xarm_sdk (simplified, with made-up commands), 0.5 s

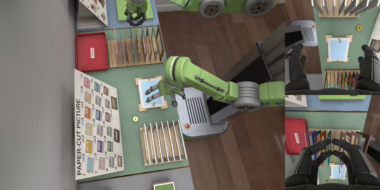R 534 -326 198, 6 -8 -100, -100 -5 -5, 1, tips 18 -11 145, 18 6 144, -18 7 145, -18 -7 145. L 444 81 171, 0 0 -100, 100 -2 0, 126, tips 18 83 142, 18 -83 142, -18 -83 142, -18 83 142. Base. Camera 621 342 941, -9 -34 -94, -99 13 5
right.set_servo_cartesian([534.1, -326.1, 197.6, -177.0, -4.8, -87.2])
right.set_gripper_position(7)
right.move_thumb(18.3, -11.0, 145.0)
right.move_index(18.4, 6.0, 144.3)
right.move_middle(-18.4, 7.5, 145.0)
right.move_ring(-18.4, -7.5, 144.7)
left.set_servo_cartesian([444.1, 81.5, 171.2, 179.7, -0.1, 89.0])
left.set_gripper_position(850)
left.move_thumb(18.4, 82.6, 141.8)
left.move_index(18.4, -82.8, 141.8)
left.move_middle(-18.4, -82.8, 141.8)
left.move_ring(-18.4, 82.8, 141.8)
base.move(0.0, 0.0, 0.0)

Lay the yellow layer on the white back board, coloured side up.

right.set_servo_cartesian([524.3, -322.9, 164.0, -179.9, 0.3, -89.5])
right.set_gripper_position(61)
right.move_thumb(18.3, -12.6, 146.3)
right.move_index(18.4, 12.8, 146.3)
right.move_middle(-18.4, 12.4, 146.4)
right.move_ring(-18.4, -12.3, 146.1)
left.set_servo_cartesian([442.1, 81.1, 169.9, 180.0, -0.2, 90.2])
left.move_thumb(18.4, 82.9, 141.7)
left.move_index(18.4, -83.2, 141.6)
left.move_middle(-18.4, -83.2, 141.6)
left.move_ring(-18.4, 83.2, 141.6)
base.move(0.1, 0.0, 0.0)
